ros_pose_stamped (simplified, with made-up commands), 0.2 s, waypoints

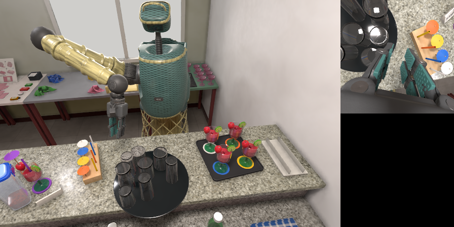R 628 -137 1330, 34 -10 -93, -24 -97 1, 27. Base. Camera 1267 190 1954, -79 -8 -61, -9 100 -2
pose: {position: {x: 0.6277, y: -0.1367, z: 1.3296}, orientation: {x: 0.976, y: -0.117, z: 0.180, w: 0.029}}
gripper: {position: 0.0270}
base: {forward: 0.0000, left: 0.0000, turn_left: 0.000}

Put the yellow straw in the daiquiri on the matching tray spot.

pose: {position: {x: 0.6592, y: -0.1729, z: 1.3142}, orientation: {x: 0.983, y: -0.062, z: 0.172, w: 0.015}}
base: {forward: -0.0001, left: 0.0000, turn_left: 0.000}
